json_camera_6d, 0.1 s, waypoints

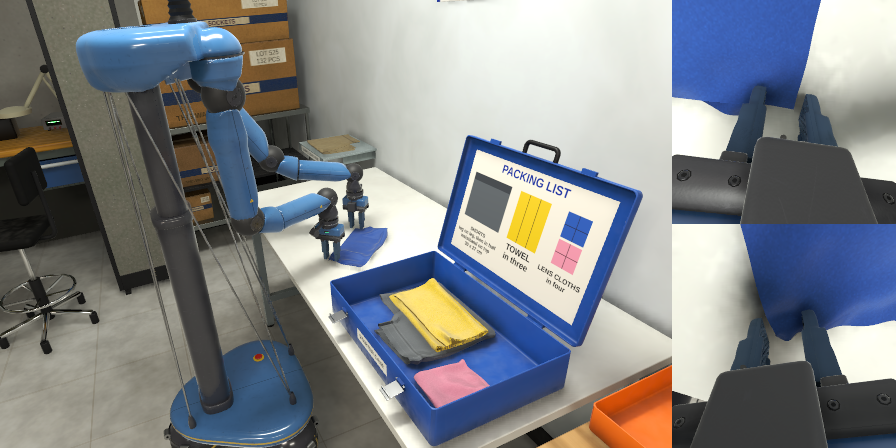R -15 114 1679, 7 90 42, 91 11 -39, 32. L 85 3 1893, 8 90 43, -91 -11 40, 32. Base. Camera 850, -7 -90 -43
{"right": {"position": [-0.015, 0.114, 1.679], "rotation": [0.402, -0.416, 0.816, 0.913, 0.111, -0.393], "gripper": 0.032}, "left": {"position": [0.085, 0.003, 1.893], "rotation": [-0.410, 0.426, -0.807, -0.909, -0.114, 0.401], "gripper": 0.032}, "base": [0.000, 0.000, 0.000]}

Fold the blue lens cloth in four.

{"right": {"position": [-0.014, 0.126, 1.685], "rotation": [0.401, -0.418, 0.815, 0.913, 0.112, -0.391], "gripper": 0.032}, "left": {"position": [0.087, 0.015, 1.899], "rotation": [-0.403, 0.416, -0.815, -0.912, -0.109, 0.395], "gripper": 0.032}, "base": [0.000, 0.001, 0.000]}
